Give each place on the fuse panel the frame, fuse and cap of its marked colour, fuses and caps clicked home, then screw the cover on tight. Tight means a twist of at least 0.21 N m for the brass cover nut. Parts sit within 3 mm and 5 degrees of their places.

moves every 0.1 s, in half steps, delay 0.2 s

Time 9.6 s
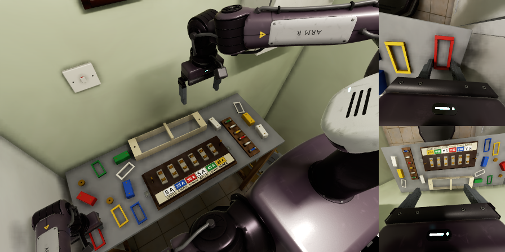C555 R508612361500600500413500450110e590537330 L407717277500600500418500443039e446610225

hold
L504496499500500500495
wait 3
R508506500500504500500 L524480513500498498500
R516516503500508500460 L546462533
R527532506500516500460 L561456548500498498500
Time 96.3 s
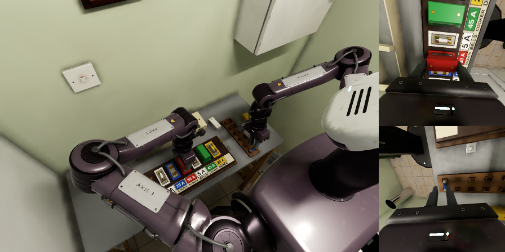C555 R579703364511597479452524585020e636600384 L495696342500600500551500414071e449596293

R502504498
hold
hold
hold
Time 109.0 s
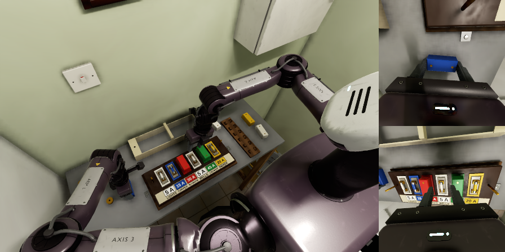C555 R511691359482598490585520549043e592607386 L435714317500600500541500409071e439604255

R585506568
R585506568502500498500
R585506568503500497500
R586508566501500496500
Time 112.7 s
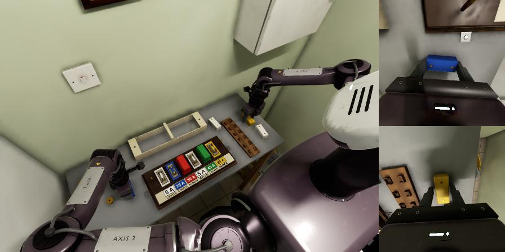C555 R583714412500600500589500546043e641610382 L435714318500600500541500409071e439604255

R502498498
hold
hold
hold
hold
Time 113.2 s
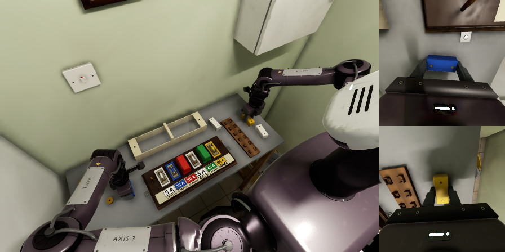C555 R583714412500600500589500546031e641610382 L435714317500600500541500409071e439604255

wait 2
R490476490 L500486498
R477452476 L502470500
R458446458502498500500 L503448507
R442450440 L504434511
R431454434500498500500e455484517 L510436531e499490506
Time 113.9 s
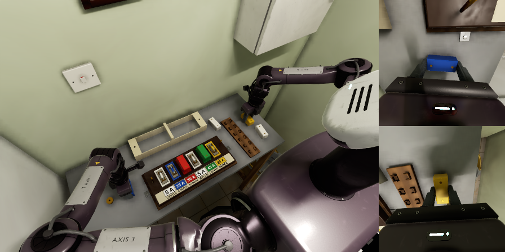C555 R579708409500600500589500546031e641607382 L435710318500600500541500409071e439603253

R425456430e442478520 L517450553500498500500e501484549
R425458430498498500500e433466518 L532468567500496500500e503476570
R427458433e425450514 L549478574500494500500
R429460431500498500500e422454509 L569484560500494500500
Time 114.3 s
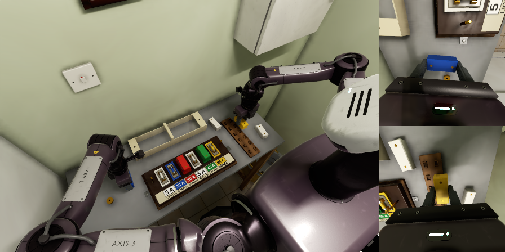C555 R563697394499600501588500547031e630602386 L438697327500600500542500409071e439599260

R428458429e417456504 L582482545502494500500
R428458427500498500500e416458500 L593484525502494500500
R430458429e414456491 L598486509500496500500
R432466436500498500500e419464488 L599488495500496500500
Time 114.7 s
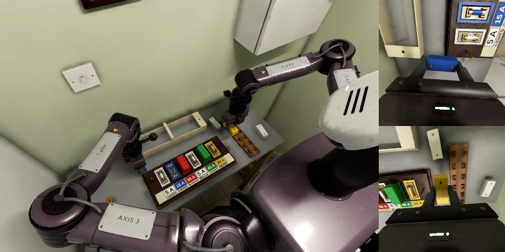C555 R547689379500600501587500549031e613591387 L453694339500600500546500411071e441597272

R441476444e429482488 L597490487500496500500
R455496455e444500492 L584500482500496500500
R472516469500498502500 L568510480
R485534484 L546518486500498498500
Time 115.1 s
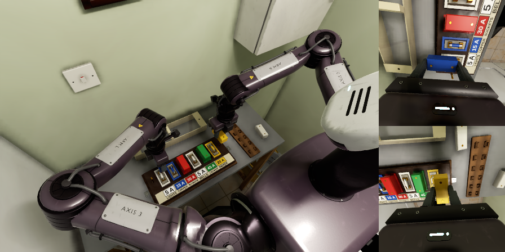C555 R532682365500600501587499550031e597586384 L474692338499600500549501413071e442596278

R495546495 L526520491
R502546498 L511512494
R502536500
R502524498500500500500
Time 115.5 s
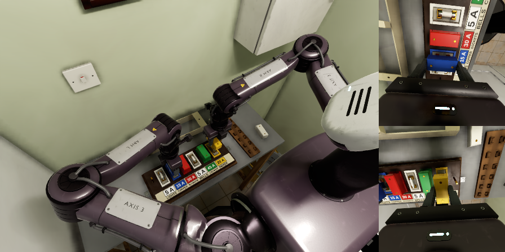C555 R529691362500600500586500550031e592592384 L483696336500600500550500413071e443599280

R505514497
hold
R502500500
hold
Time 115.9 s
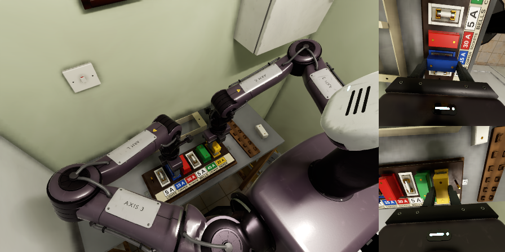C555 R529696362500600500586500550031e592594384 L483696335500600501550500413071e443599280

hold
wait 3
R504498499
hold
hold
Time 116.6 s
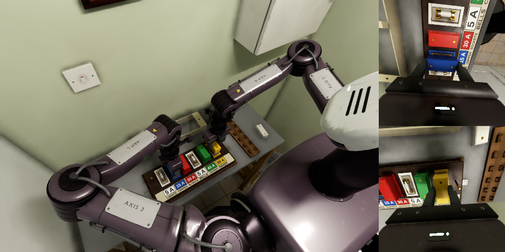C555 R529696362500600500586500550031e592594385 L483696335500600501550500413071e443598280

hold
R502510498 L502508498
R502520498 L502520498
R502524498 L502522500
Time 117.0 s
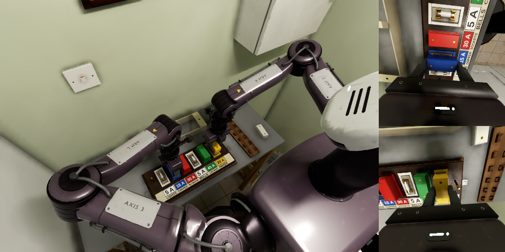C555 R529697362500600500586500550031e592595385 L483697335500600501550500413071e443599280

R504522499500502500500 L502520500
R504520499 L502520498
R502520498 L502520498
R502520498 L502520498
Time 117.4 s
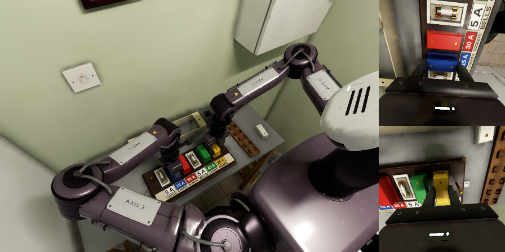C555 R529702362500600500587500550031e591598385 L483702336500600500550500413071e443601282

R502524498 L502524498
L502526498498500500500
L502522498
R502514498 L502514498
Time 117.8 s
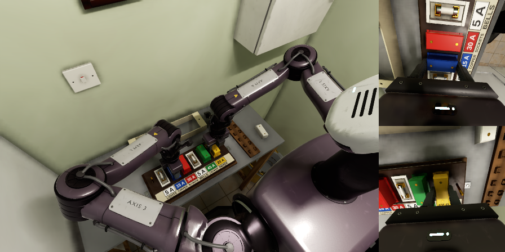C555 R529703363500600501587500549031e590599385 L482703336500600501550501414071e443602283

R502506498 L502504498
R502500498 L504498499
R502494498 L504494499
L504492499
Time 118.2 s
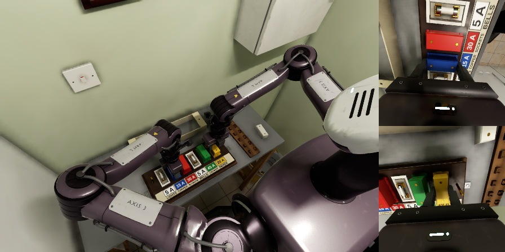C555 R529703363500600501587500549031e590599385 L482703336500600501550501414071e443602282

hold
hold
R502498498498500500510 L504496499498500500511
R502500498 L504500499
R502502498
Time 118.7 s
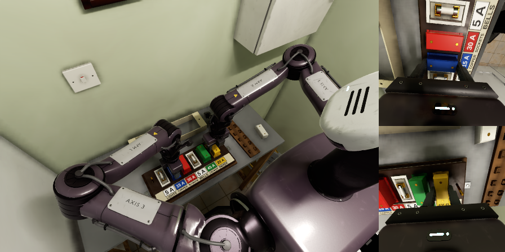C555 R529703363500600501587500549031e591599385 L482703336500600501550501414071e443602282

hold
L502502498
R504498499 L500498498
R505490497e498488498 L501488496
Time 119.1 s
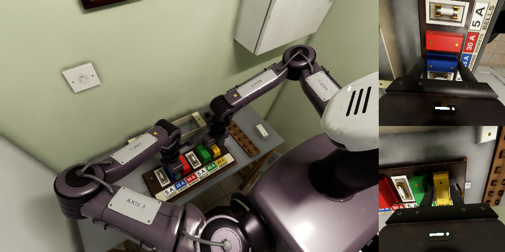C555 R529703363500600500587500549041e590599385 L483703336500600500550500414082e443602282

R503478497e502480498 L502474498
R502458498 L502454498
R504440501 L506436501
R514436503 L514432511500500498500e509454506
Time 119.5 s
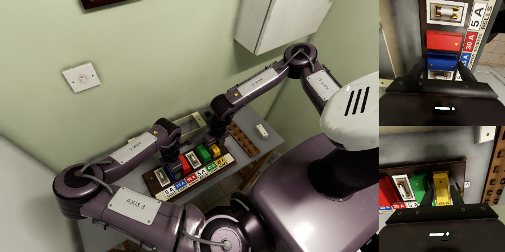C555 R529700362500600500587500550041e591595385 L483699336500600500550500413082e443600281

R527442508500500500503 L523442526e516450522
R545460518500502500500 L537462545503498497500e524470542
R560482525500504500500 L554484563503496495500
R577502533500506500500 L563502575503496495500
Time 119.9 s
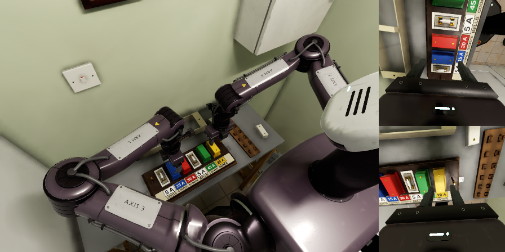C555 R533687364500600500587500549041e600588385 L486686340501600501550500414082e446591285

R590516538500508500500 L568514583504498493500
R594522537500506500500 L571516585506498493500
R594522537500506500500e590512491 L570516583506496493500
R594522537500506500500e587514484 L570516583506496491500
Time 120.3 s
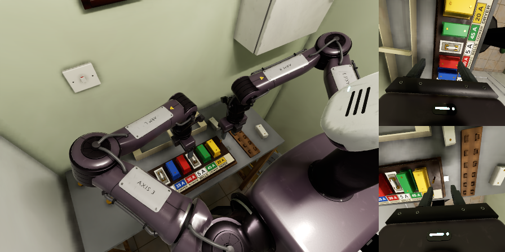C555 R550688372500600500589500545044e620590386 L500687357507600503552499415082e455594301

R590520536500506500500e591516479 L568516583508496492500
R590522538500508498500e583520475 L567516584508496493500
R590522538500508498500e583522469 L565516584506496493500
R590522536500506500500e580532462 L567514584506498493500
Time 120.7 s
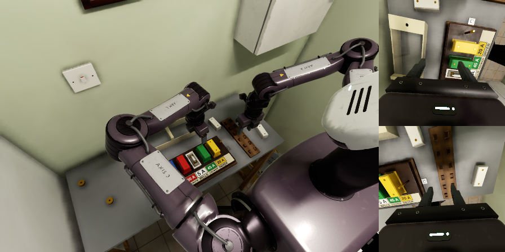C555 R571693381499600500591501541044e641594381 L515691377512599508555500417082e468599316

R585524533502506500500e575538459 L566516582506498493500
R572528528502506498500 L557520574508496493500
R554532522500504498500 L546526561507496495500
R532528513e517522489 L532534542505498495500
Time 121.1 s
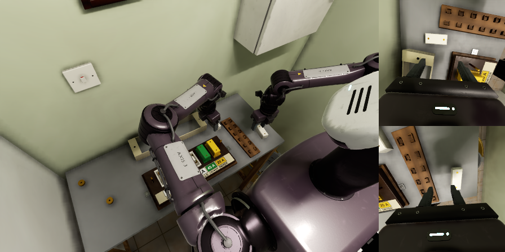C555 R591699389499600500593501536044e657601372 L530695396517598511557499418082e485605326

R517524506 L519538527
R508512500 L508532512
L500524500
R498498498 L499510496
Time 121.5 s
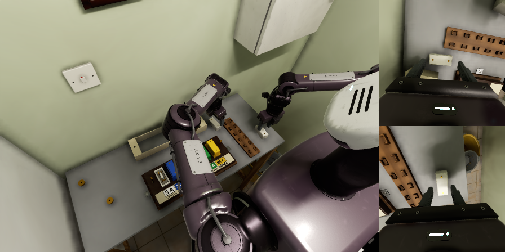C555 R597705392500600500594500535044e660604370 L537703405519597514558500419082e496611330

L499502494
hold
hold
hold
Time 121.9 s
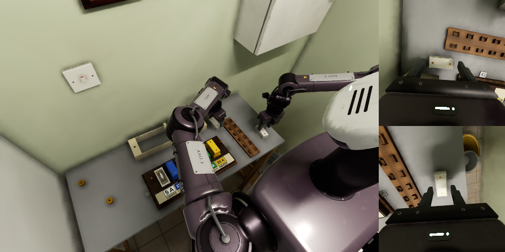C555 R597706393500600500594500535044e660604370 L537705405519597514558500419082e496612330

hold
hold
R497496495 L497498493
R495496495 L495498493
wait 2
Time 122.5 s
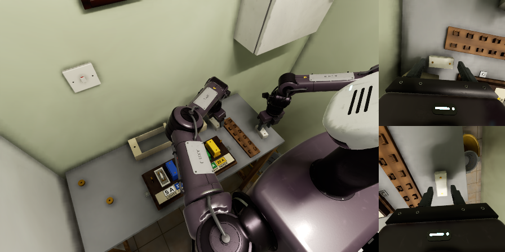C555 R597705392500600500594500535044e660604370 L537706405519597514558500419082e495612330

hold
R500516498 L499514496
R500530498 L499530496
R501534496e492516508 L499534496
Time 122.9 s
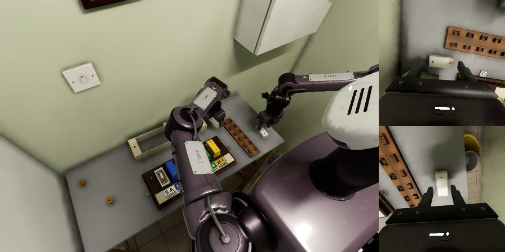C555 R597707392500600500594500535044e659604371 L537707405519597514558500419082e495613330

R498528498e494516507 L498528498
R498520498 L499518496
R498510498 L499512496
R501504496
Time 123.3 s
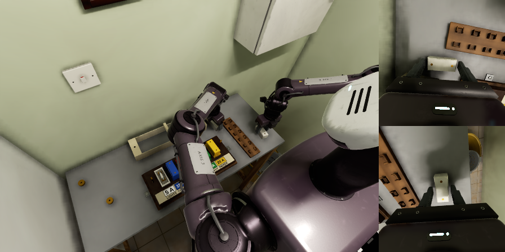C555 R597713393500600500594500535044e658607372 L536713405519597514558500419082e497616330

L499498496
hold
R498498498500500500477 L499498496500500500479
hold
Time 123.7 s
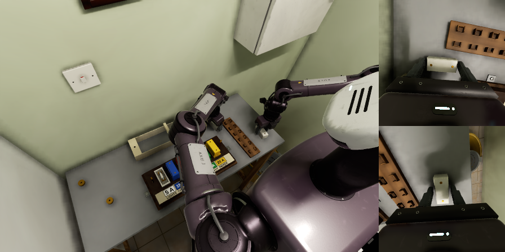C555 R597714392500600500594500535044e658607372 L536714405519597514558500419082e498617330

hold
hold
hold
hold
hold
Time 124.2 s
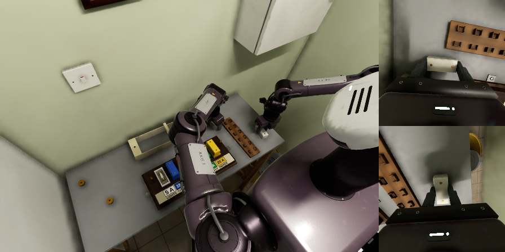C555 R597714392500600500594500535031e658607372 L536714405519597514558500419071e498617330

hold
R499484496 L499488496
R499470496 L499476496
R495450495 L499456496
R486434491 L497438493
R471434483 L488430489
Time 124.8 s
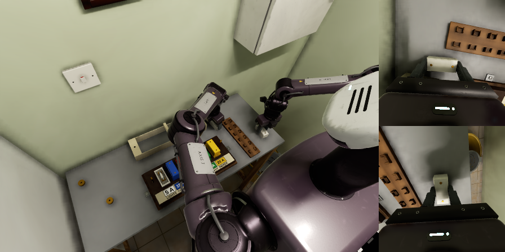C555 R597710392500600500594500535031e660606371 L536711405519597514558500419071e496614330

R453444473500498500500 L476432480
R430458466500496500500 L459444471498502502500
R415470459500494500500e430478546 L443460461497502503500
R407478455500494498500e413478551 L427476451497502505500
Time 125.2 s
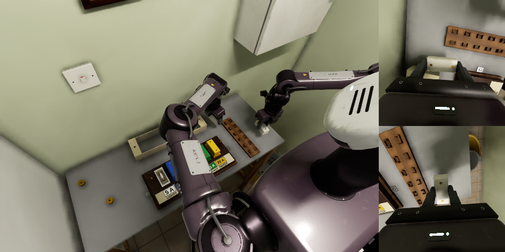C555 R589697388499600500593501536031e655603374 L533696402519597514558501419071e487605327

R406480453500494500500e409480543 L418486445495502505500
R406478453e398472535 L412490442495504505500
R406476453500496500500e396462528 L413490440495504505500
R406478453500494500500e389458519 L415488440497502505500
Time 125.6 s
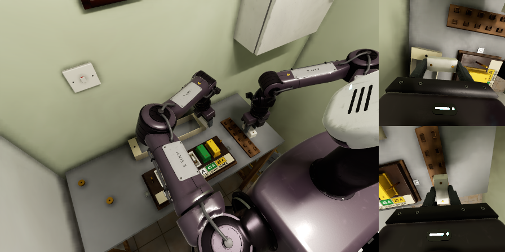C555 R568692379500600500592500540031e634597384 L516692392516598511556500417071e472600319

R408480453500494500500e392468509 L413490440497502505500
R406480455500494502500e397484502 L410490441497502505500
R406480453500494502500e399486494 L413492440494502507500
R408480453500496500500e394470481 L414488442494504507500
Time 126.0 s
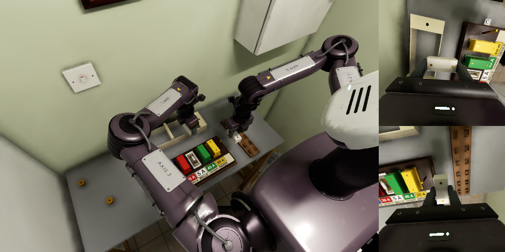C555 R547688369500600500590500543031e610590386 L497690379512599508555500416071e459596307

R407478455502496500500e397472473 L414490442497504505500
R407478455502494500500e406488471 L413490440497502505500
R410480454500494500500e413498469 L413490440497502505500
R419488460500496502500e421502466 L416488445497502505500
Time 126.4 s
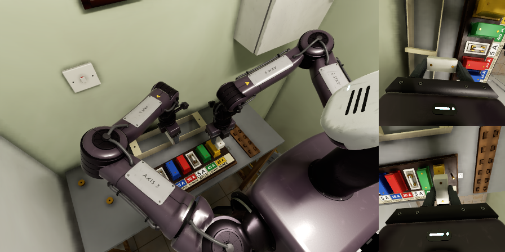C555 R526683359500600501588499547031e587585381 L477688366508600505553500415071e450592294

R432498467500496502500e435506469 L416488445494502507500
R452514475e450514477 L418490445494504507500
R471528483500498502500 L421492448496504507500
R487540493 L440502458
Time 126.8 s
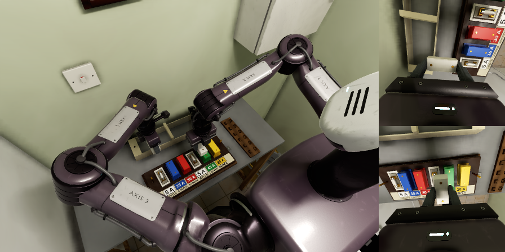C555 R508682350500600500587500550031e572586374 L457686354503600502551500414071e445590282

R498546498 L461510471499500504500
R502542500 L483506486
R504534501 L497500495
R504522501
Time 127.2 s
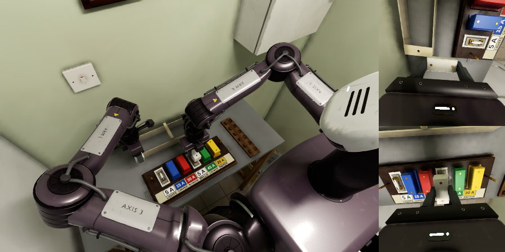C555 R505691349500600500586500550031e569592373 L445687346500600501550500413071e443591276

R504512499
hold
hold
R502498498
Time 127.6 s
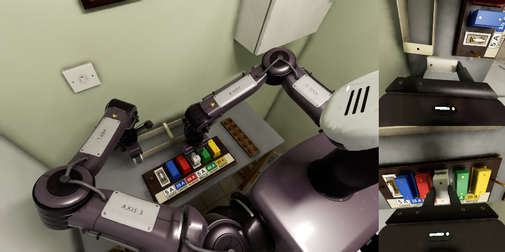C555 R505696349500600500586500550031e568594373 L445687346500600500550500413071e443591276

hold
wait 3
R506498499 L504498501
R508500500 L507498504
hold
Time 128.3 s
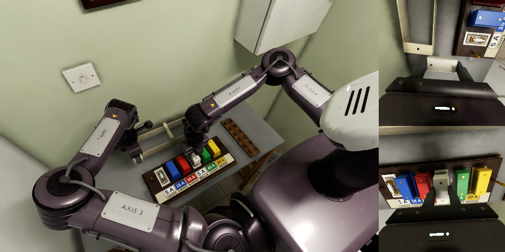C555 R506696349500600500586500550031e568594373 L445687346500600501550500413071e443591276

R504498501
hold
hold
R502510498
R502520498
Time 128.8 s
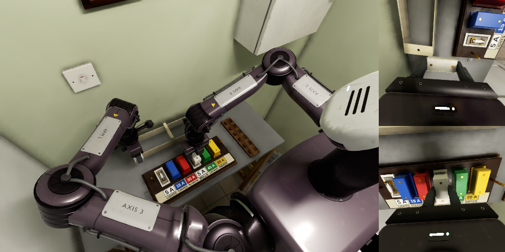C555 R506696349500600500586500550031e569594374 L445687346500600500550500413071e443591276

R502524500
R502522500
R502520498
R504520499
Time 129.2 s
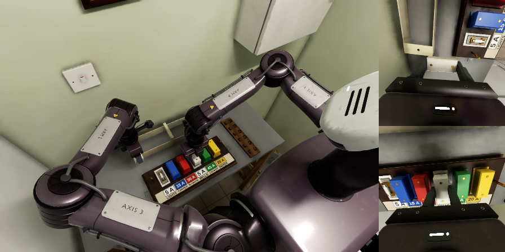C555 R506701349500600500586500550031e567598373 L445687346500600501550500413071e443591276

R504520499
R504526499
hold
hold
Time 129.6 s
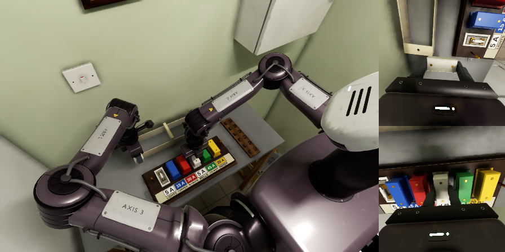C555 R506703349499600500587500550031e567599373 L445687346500600501550501413071e443591277

R504516499
R504506499
R504500499
R504494499
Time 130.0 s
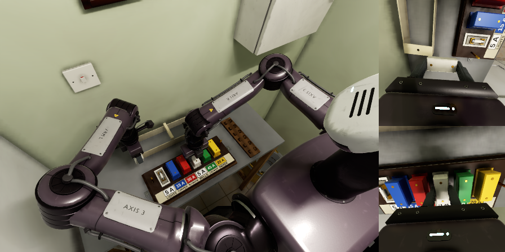C555 R506703349499600500586500550031e567599373 L445687346500600501550500413071e443591277

hold
hold
R504498499500500498511
R504502499
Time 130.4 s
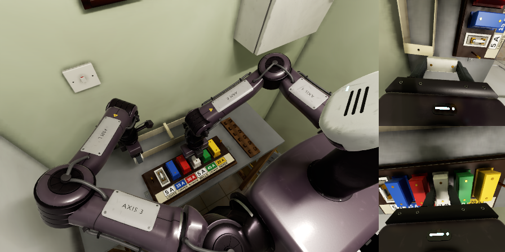C555 R506703349499600500587500550031e567599373 L445687346500600500550500413071e443591276

hold
hold
hold
R502498500 L505498497
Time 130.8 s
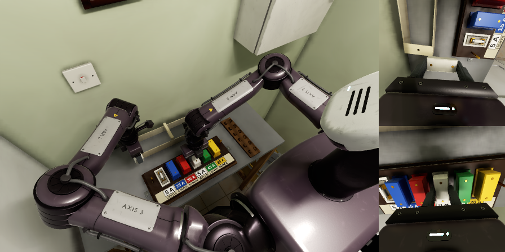C555 R506704349500600500587500550042e567599373 L445687346500600501550500413071e443591276

R502486498 L512496492500500498500
R502472498 L521494486501500496500
R500454502502500502500e506470499 L541494474504500493500
R494440509502500502488e507462497 L557492463509500488500
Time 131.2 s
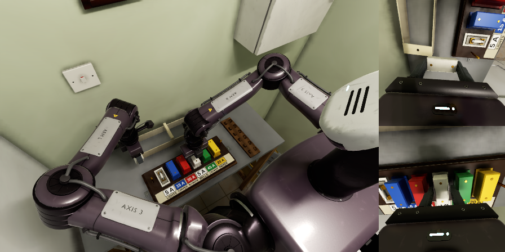C555 R506702349500600500586499550042e567598373 L446687345501600501550500413071e443591275

R482444525505500503500e503468495 L570488454510500484500
R469460540511502506500e492478488 L577490449510500482500
R455482558515502507500 L571500454508500483500
R443498573518502510500 L560508462507500485500
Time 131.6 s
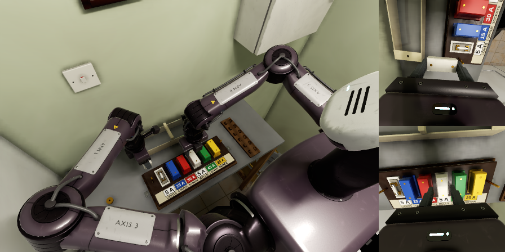C555 R502691353498600504587500550042e568590372 L459685337511599507550500413071e440594260

R437508580520502513500 L542522475505500489500
R435512582520502513500 L528532484503500495500
R434512584522502513500 L516536491e499506506
R439510581522502511500 L507534495
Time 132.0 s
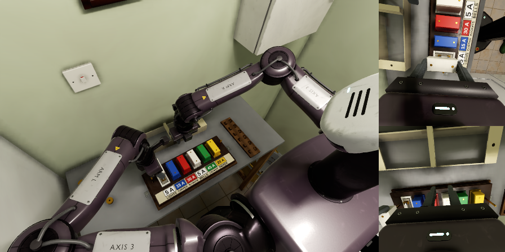C555 R489690369491598517587500548030e562592368 L470689330520597512550500413071e439598253

R454516560516502510500 L502526498500500500500
R469520538511502506500e479540483 L502516498
R487512520507500504500e486534491
R499504504
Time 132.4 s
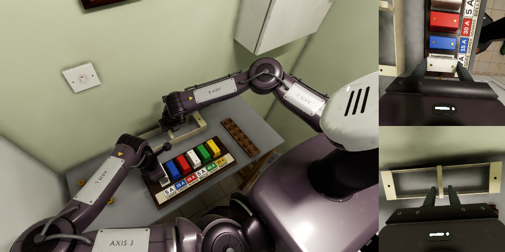C555 R476694385484594530588500547030e555599363 L471696329521597512550500413071e439599255

hold
hold
hold
hold
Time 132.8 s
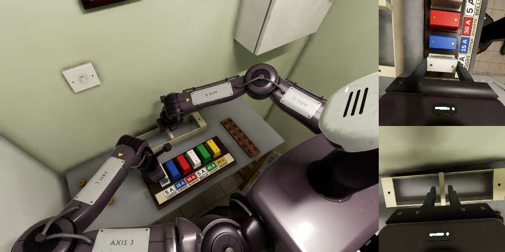C555 R475695386483593532588500547030e555600363 L472696329521597512550500413071e439599254

hold
R504514499 L502506498
R504530499e498540502 L502514498
R504534499e498548502 L502516500
R506530501e498542498 L502516500e500504510
